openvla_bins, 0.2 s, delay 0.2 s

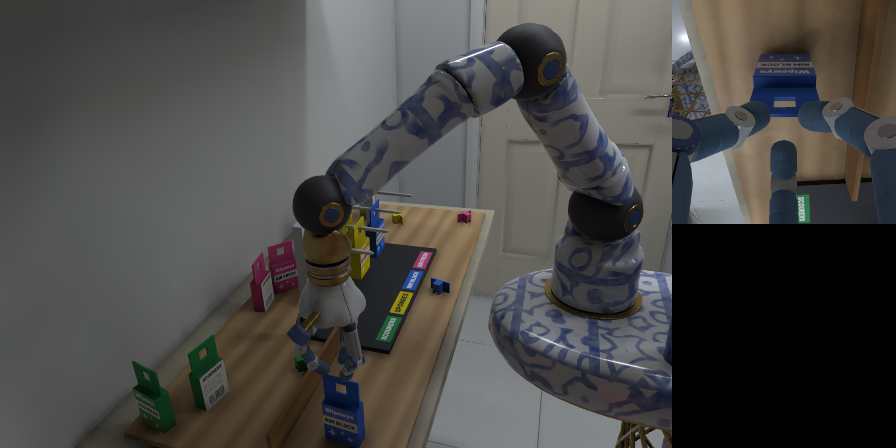R 2 203 780, 8 90 42, -56 -31 77, 22, tips 0 -19 147, 16 10 146, -16 9 146. Base. Camera 673, -7 -90 -42

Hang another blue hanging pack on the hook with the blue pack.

128 132 130 128 128 128 14 128 130 128 126 126 128 130 127 128 128 128 128
